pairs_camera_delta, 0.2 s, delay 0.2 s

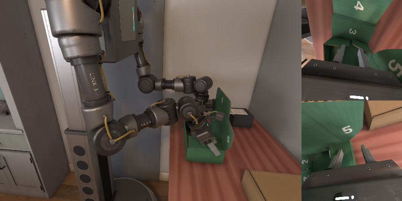R 259 186 637, 59 76 27, -15 43 -89, 56. L 267 111 871, 2 92 39, 99 3 -13, 40. Base. Camera 513, 0 -92 -38

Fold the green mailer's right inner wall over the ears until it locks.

R: position x=+7 y=+13 z=+31 rotation rx=+1.1 ry=-0.7 rz=+0.5 grip=+1 | L: position x=+0 y=+15 z=+6 rotation rx=-0.4 ry=+0.1 rz=+1.5 grip=+2 | base forward=+0 left=+0 turn_left=+0.0
